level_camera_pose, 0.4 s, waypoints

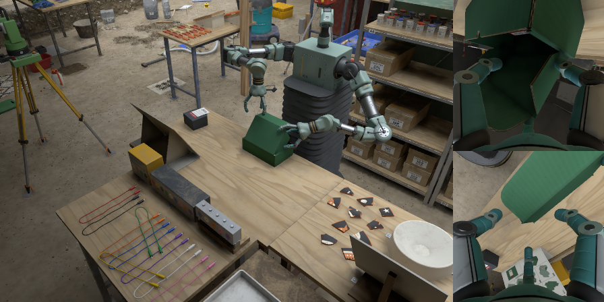R 132 1020 1735, -3 99 -15, -48 -14 -87, 96, tips 0 -56 147, 48 28 147, -48 28 147. L 262 1117 1606, -93 38 5, 21 61 -77, 96, tips 0 56 147, 48 -29 147, -49 -28 147. Base. Camera 2030, -2 60 80, 100 4 0
R533755684497599485452486413096t500500500i500500500m500500500 L566779651407538505521561423096t500500500i500500500m500500500 B500500500

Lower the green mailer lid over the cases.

R543754671506600506430509429096t500501500i500501500 L566779651407538505521561423094t500500499m502502500
